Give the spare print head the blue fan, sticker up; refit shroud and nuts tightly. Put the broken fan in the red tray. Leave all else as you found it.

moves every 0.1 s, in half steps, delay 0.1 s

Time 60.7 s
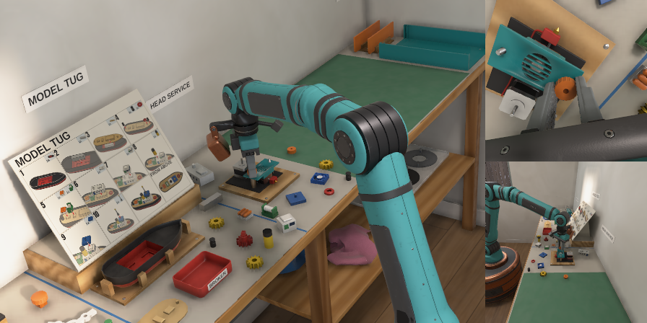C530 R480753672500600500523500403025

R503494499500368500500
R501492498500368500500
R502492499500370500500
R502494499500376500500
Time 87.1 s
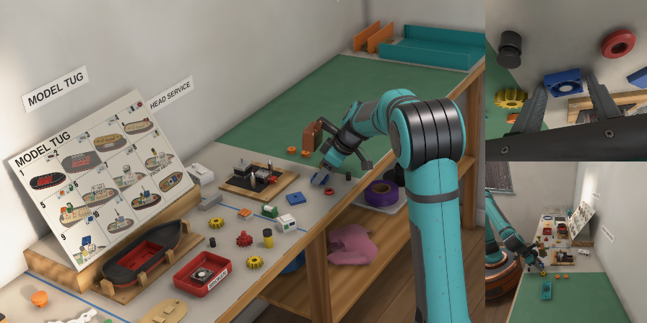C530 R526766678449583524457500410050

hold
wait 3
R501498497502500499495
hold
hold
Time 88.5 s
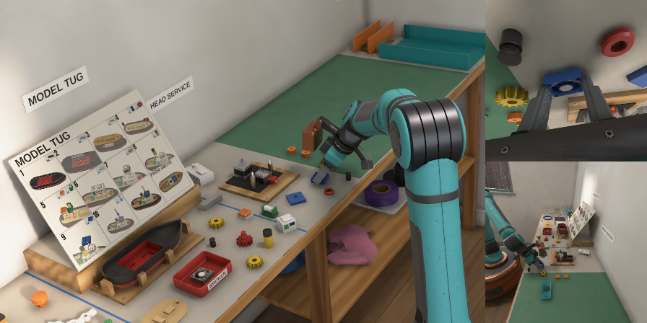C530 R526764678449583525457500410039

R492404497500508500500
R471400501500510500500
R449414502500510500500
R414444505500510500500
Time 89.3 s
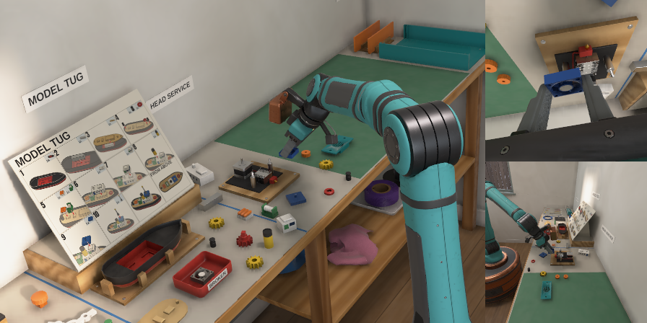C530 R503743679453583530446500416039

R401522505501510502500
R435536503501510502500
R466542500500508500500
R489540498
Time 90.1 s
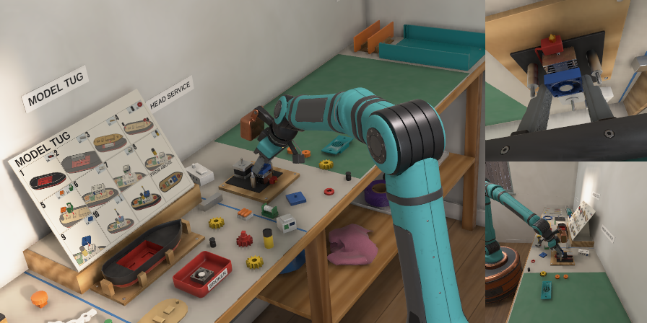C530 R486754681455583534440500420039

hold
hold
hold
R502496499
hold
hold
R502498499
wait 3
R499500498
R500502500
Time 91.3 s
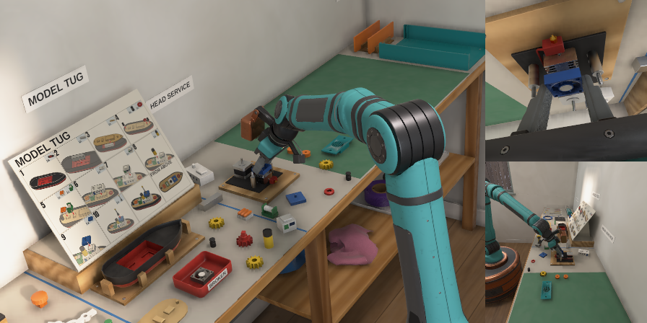C530 R486754681455583534440500420039

R500504500
R500506500
R499506498
R500508497
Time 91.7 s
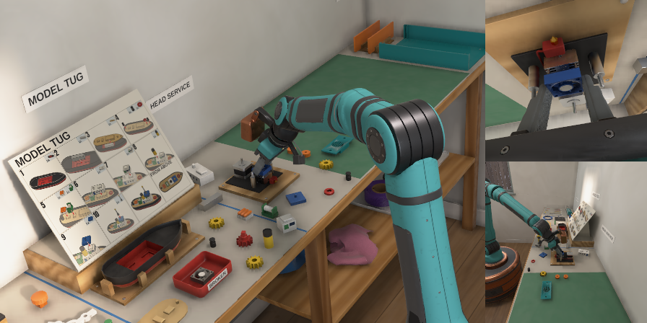C530 R486755681455583534440500420039

R500508497
R502506499
R502504499
hold
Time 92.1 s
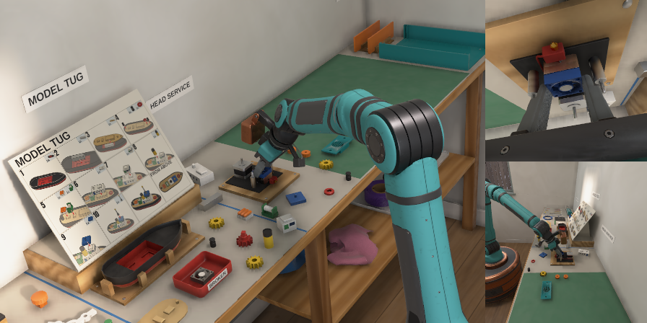C530 R486757681455583534440500420039

R500500497
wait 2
R499500498500500500510
R500500497500500500506
hold
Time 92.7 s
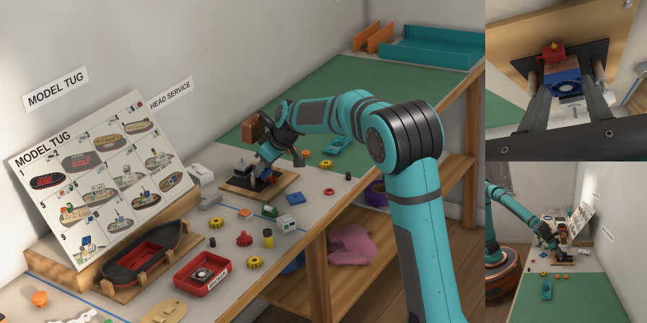C530 R486757681455583534440500420047

hold
hold
hold
R500482500
R500466500
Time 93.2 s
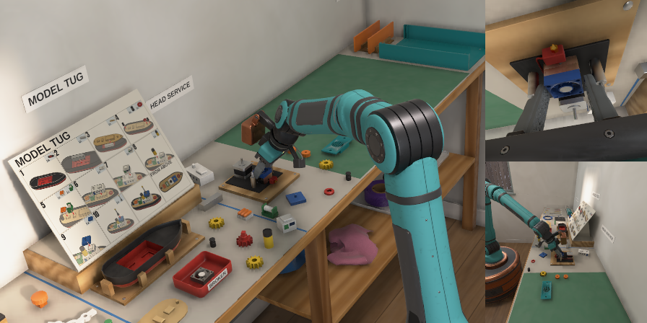C530 R486757681455583534440500420045

R503452500
R507450502500500500506
R528458517
R550470533501500502511
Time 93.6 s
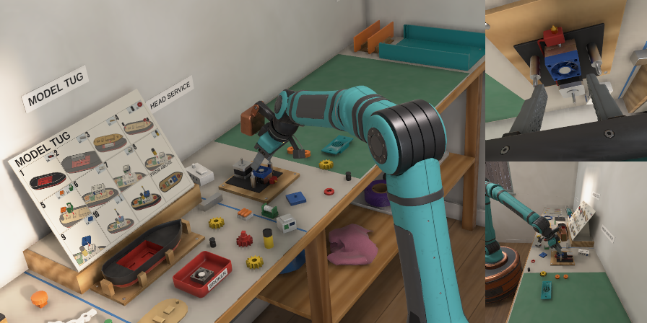C530 R487749681455583534440500420051

R574484552
R591492565501500502511
R600496570
R603496571502500499511
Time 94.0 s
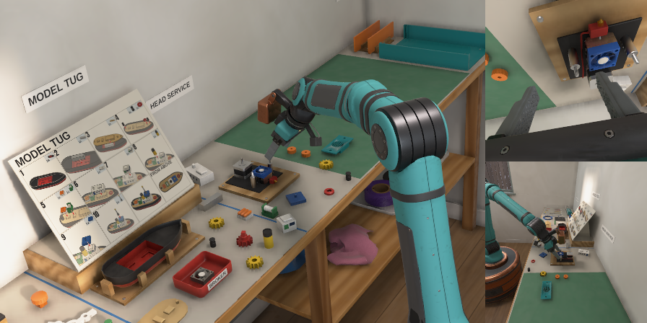C530 R503747693454582534440500420073

R603498571502500499500
R602496571503500500511
R602496571
R601498569500502500511
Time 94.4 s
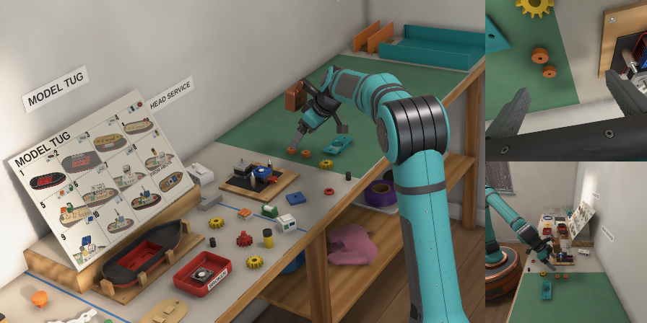C530 R519747705454582534440500420095

R598500569500502500500
R593508565500500500504
R576526551
R553544535
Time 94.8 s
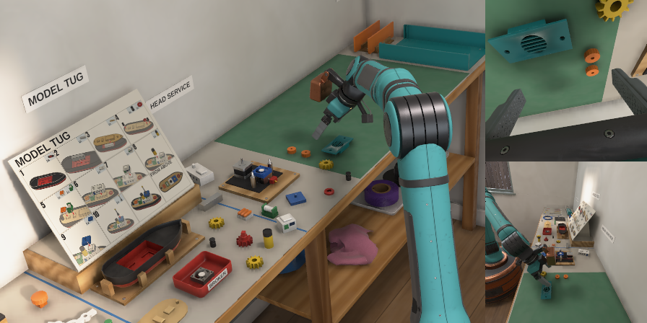C530 R537748717453582534440499420110

R529548519503502500500
R513540508
R504524499
hold
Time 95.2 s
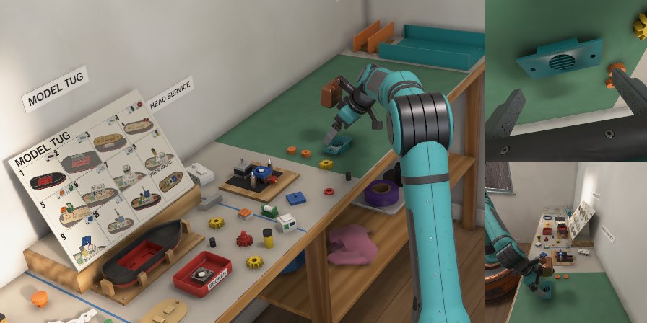C530 R543756721453581535440500420110

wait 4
R498496497
hold
hold
hold
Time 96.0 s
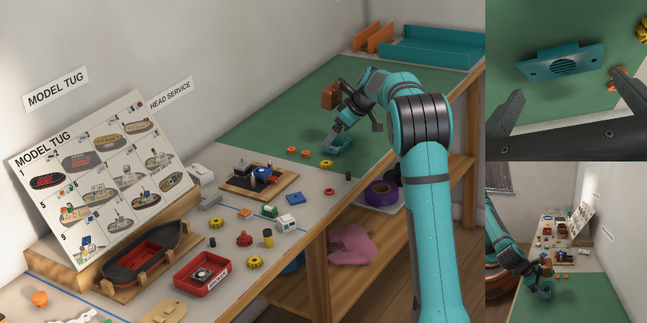C530 R543757721454581535440500420110

R499510498
R499522498500498500500
R499530498
R502526499
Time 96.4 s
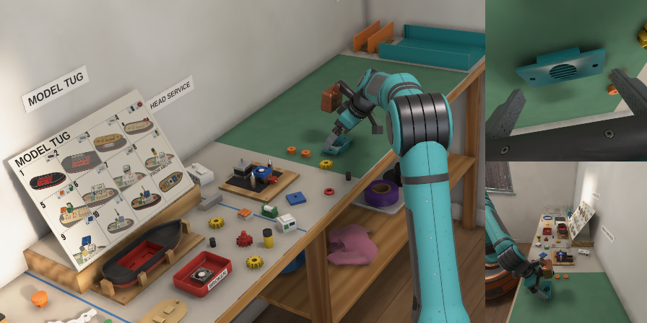C530 R543760721453581535440500420110

R500522497
R500520497
hold
hold
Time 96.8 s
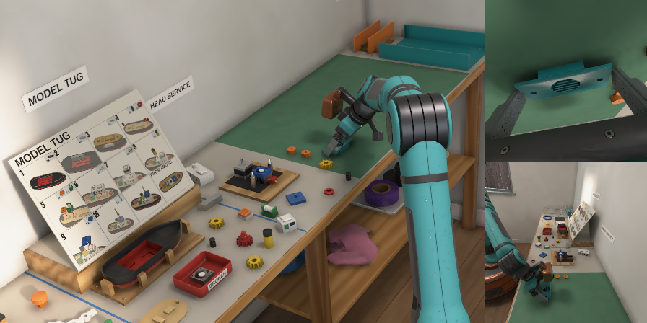C530 R543765721453581535440500420110

hold
R499498498500500500488
R499498498
hold
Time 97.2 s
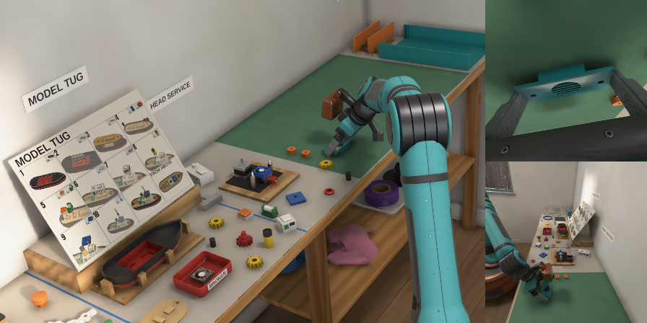C530 R543765721453581535440500420103

hold
R500498497500500500494
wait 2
R499482498
R499462498
R496432495
R491414492
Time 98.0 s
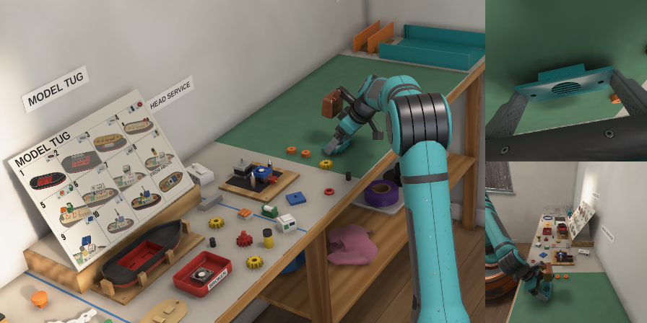C530 R543762721453581535440500420103

R476414481
R457430469
R434458452
R415476439
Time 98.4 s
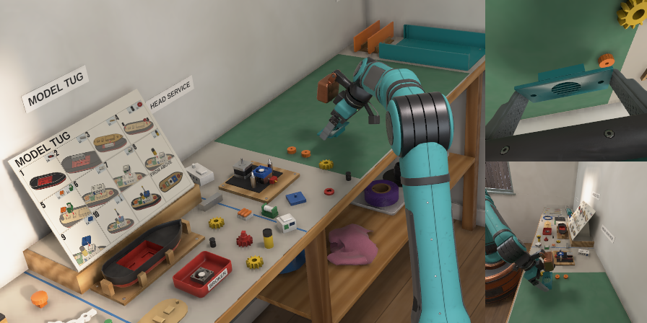C530 R539749718453581535440500420103

R403492430
R401496427
R400498425
R399496425
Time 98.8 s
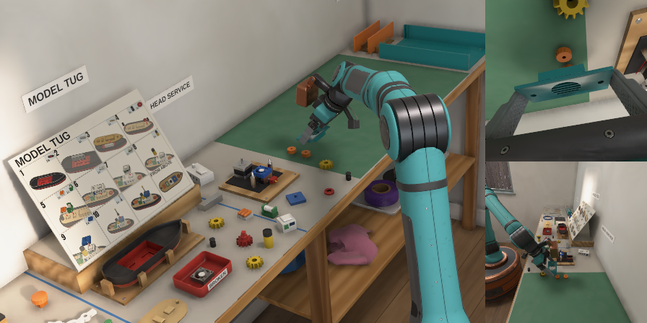C530 R523747707453581535440500420103

R399496425
R401496427
R401498427
R402498428
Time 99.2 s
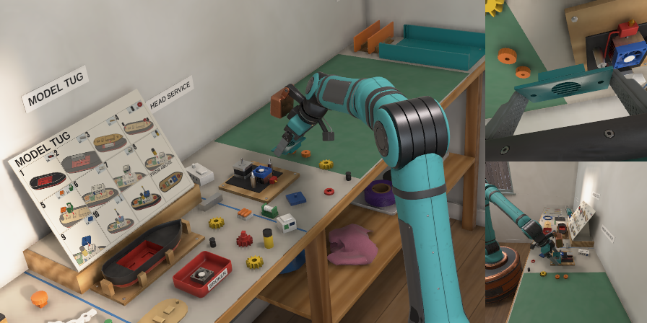C530 R505746694453581535440500420103

R413504437
R432510449
R459520468
R481522484
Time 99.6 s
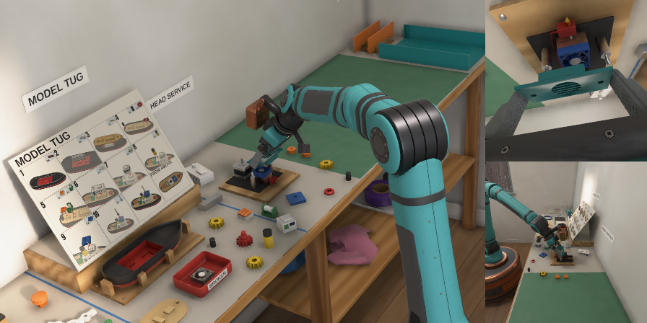C530 R488748682453581535440500420103

R496516495
hold
hold
hold
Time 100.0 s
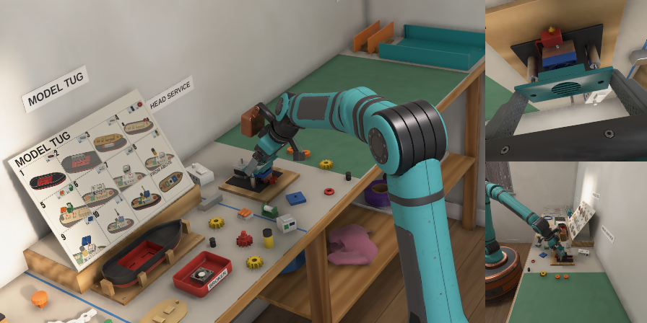C530 R486751681453581535440500420103

hold
hold
hold
R502498499
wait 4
R499500498
R499502498
R500506497
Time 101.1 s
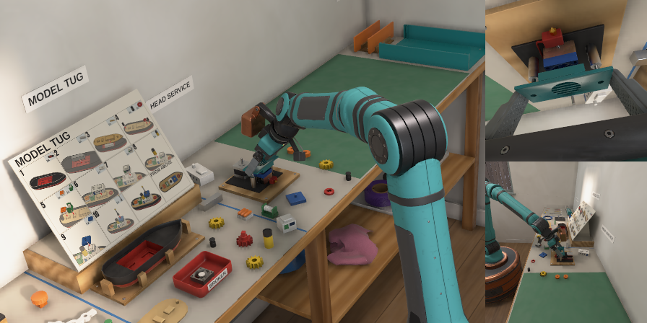C530 R486751681453581535440500420103

R500508497
R502510499
R500510500
R502510499
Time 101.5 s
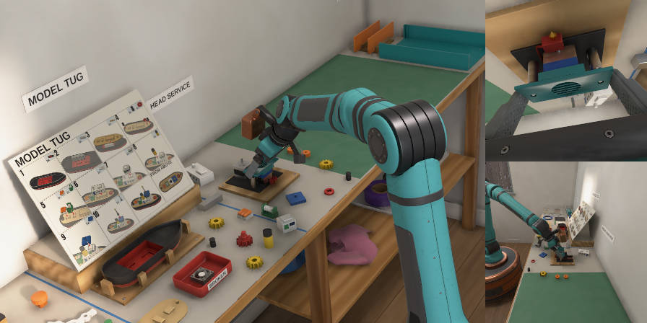C530 R486753681453581535440500420103

R500510497
R500510497
R500510497
hold
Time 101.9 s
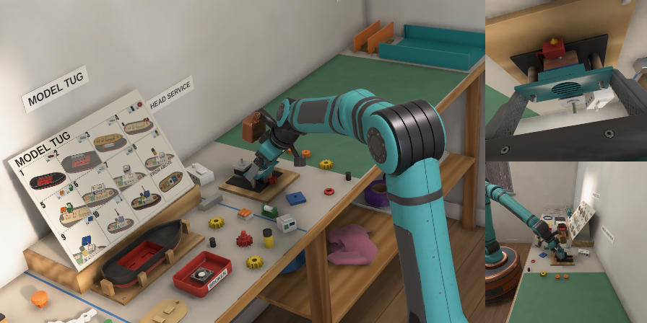C530 R486756681453581535440500420103

hold
hold
R499500498500500500510
hold
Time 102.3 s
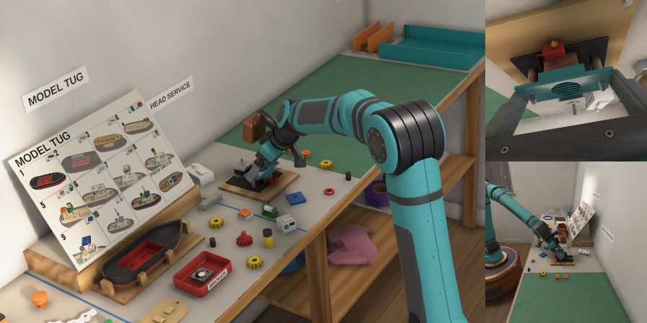C530 R486756681453581535440500420107

hold
R502496499
hold
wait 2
R500480497499500498500
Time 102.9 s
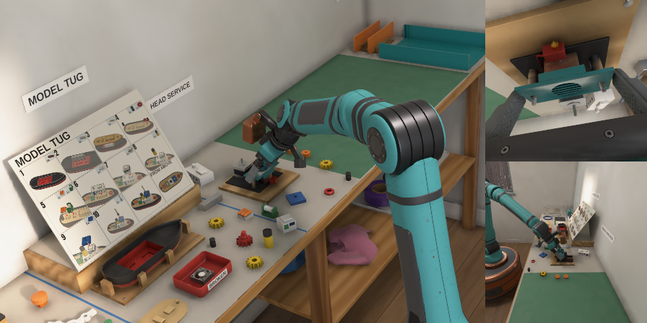C530 R486756681453581535440500420110

R503462500498498494494
R516448511494492485500
R534450530489484476481
R559466556485480472500
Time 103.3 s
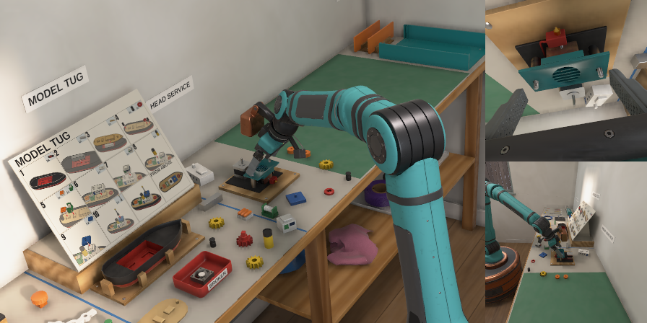C530 R488750682457585531443501418094

R577482576484480470482
R588496589486482469500
R592500592487480469482
R592504591486480469500
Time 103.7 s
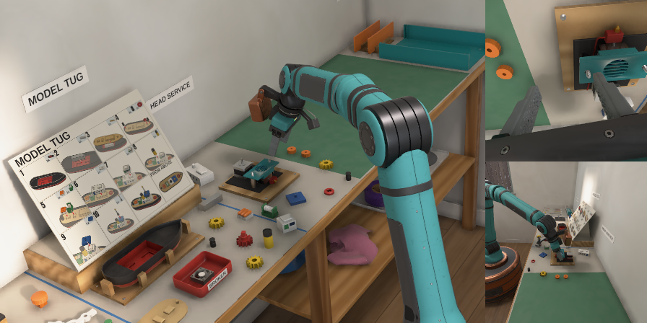C530 R501747696471594518454503411056

R587510586485480470494
R570530569486480469500
R552550548485480469500
R530556523488484473500
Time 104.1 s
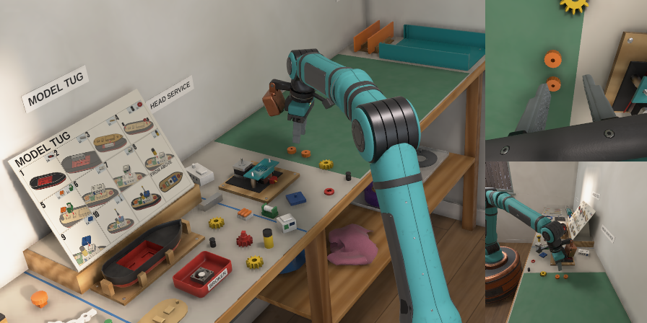C530 R516751711488599506467502406042

R515548508491486478500
R506528498496492487500
hold
hold
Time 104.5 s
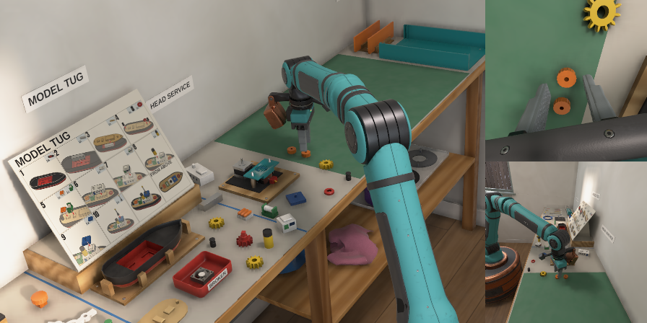C530 R520759713500600500474500403042

hold
R498498499
hold
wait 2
R497496497
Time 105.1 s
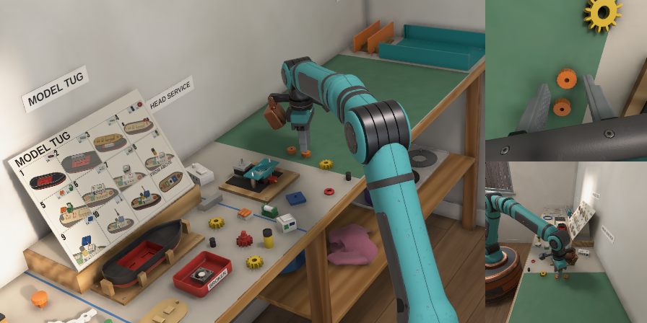C530 R519759713500600500474500403042

hold
hold
R499498498
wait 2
R499508498500500500496
R499518496
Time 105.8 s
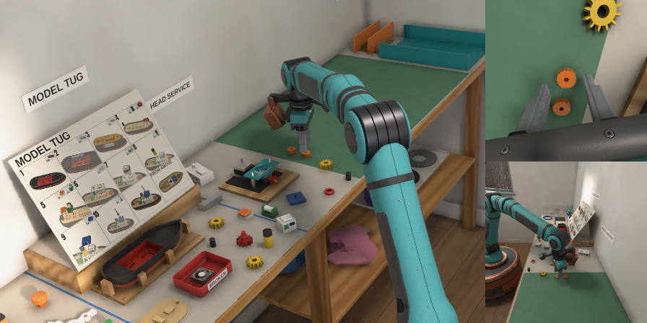C530 R519759713500600500474500403042

R499526498
R499524498
R499522498
R499520496
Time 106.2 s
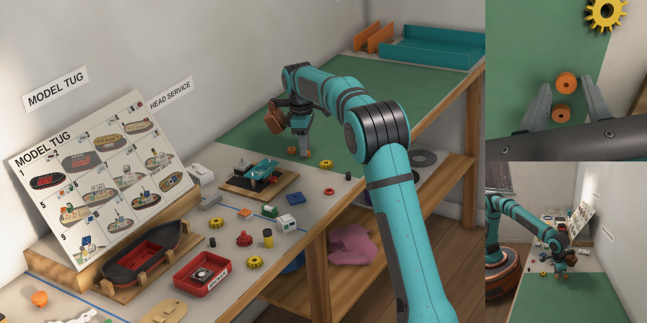C530 R519764713500600500474500403038

R499512496
R499504498
hold
R499496498500500500482
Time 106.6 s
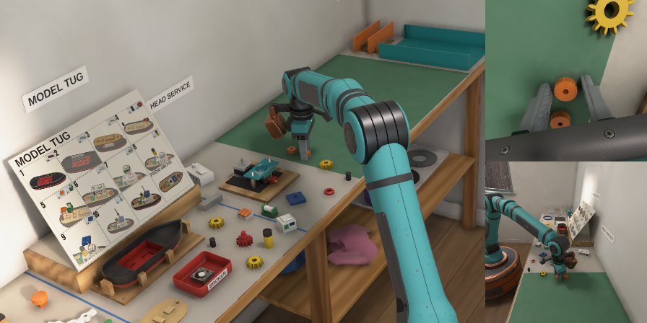C530 R519767713500600500474500403038

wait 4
R499496498500500500495
hold
hold
R499498498
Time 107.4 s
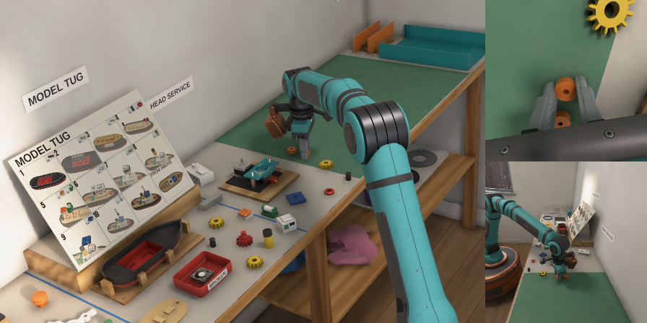C530 R519767713500600500474500403025

R499494498500496500500
R499478498500482500500
R499456496500468500500
R496428493500458500500
R490410487500454500500
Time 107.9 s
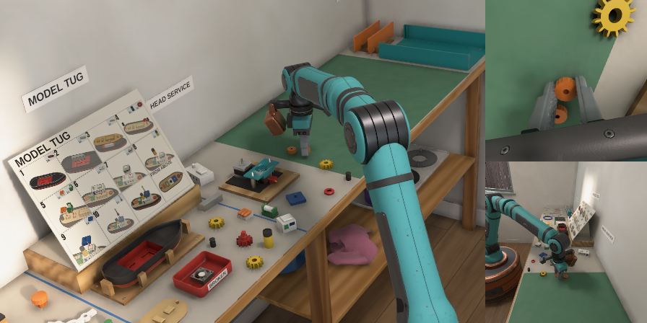C530 R519762713500600500487500401025

R473416472500454500500
R455436451500454500500
R434464430500454500500
R422482415500454500500
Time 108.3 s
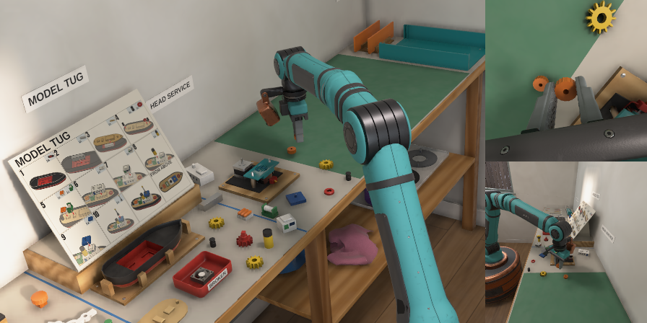C530 R512748706500600500520500402025

R415494409500454500500
R412496406500454500500
R413496406500454500500
R413498406500454500500
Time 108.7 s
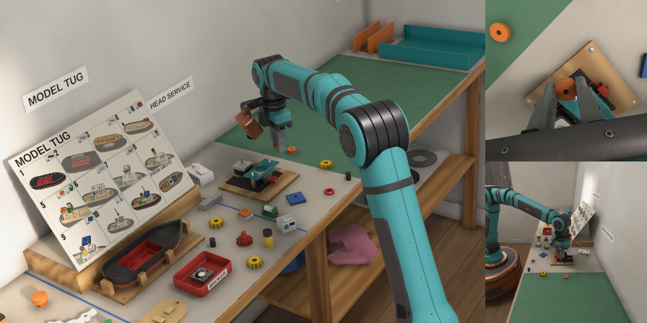C530 R498748691500600500545500410025

R417500409499454502500
R424502418499454502500
R443506439499454502500
R465512461500456500500
